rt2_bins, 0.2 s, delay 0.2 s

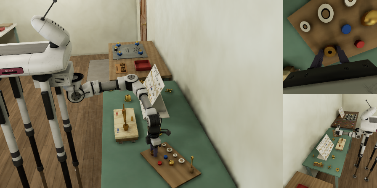R 679 -314 25, 0 0 -100, 17 -99 0, 43. Base. Camera 474 -1448 1027, 11 88 -47, 99 -14 -3

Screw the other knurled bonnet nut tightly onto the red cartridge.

0 128 130 134 128 128 131 200 128 128 128
